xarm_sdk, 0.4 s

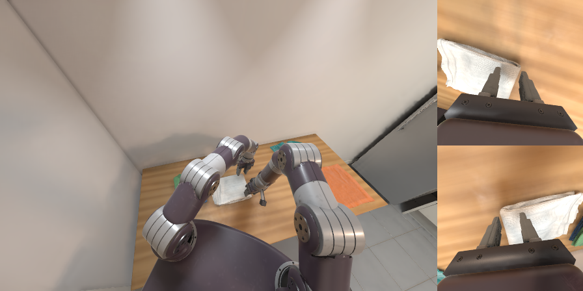R 411 -20 860, 5 19 -98, -57 81 13, 41. L 525 57 861, -16 7 -99, 60 -78 -15, 41. Base. Head 20 48. Camera 18 26 1658, 63 23 -74, 34 -94 0
right.set_servo_cartesian([410.9, -20.4, 860.3, 172.3, 8.5, -145.9])
right.set_gripper_position(370)
left.set_servo_cartesian([525.2, 56.6, 861.3, -171.3, 4.7, 38.3])
left.set_gripper_position(375)
base.move(0.0, 0.0, 0.0)
head.move(19.9, 48.0)

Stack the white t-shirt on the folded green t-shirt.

right.set_servo_cartesian([416.8, -26.2, 832.3, 172.1, 8.5, -145.9])
left.set_servo_cartesian([528.2, 48.7, 832.6, -171.6, 4.7, 38.4])
base.move(0.1, -0.2, 0.0)
